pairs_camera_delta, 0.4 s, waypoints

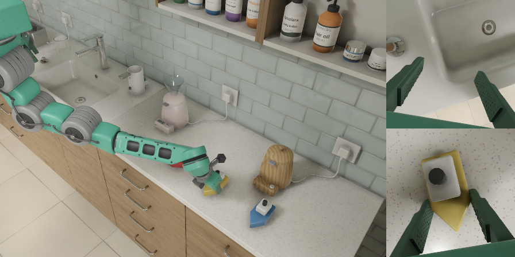R 68 213 1226, 26 50 83, 76 43 -50, 59. L -835 -385 1775, 31 65 69, 30 62 -72, 86. Base. Camera 1830, 0 -76 -65

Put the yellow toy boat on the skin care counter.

R: position x=-1 y=+2 z=+2 grip=+23 | L: position x=+0 y=+0 z=+0
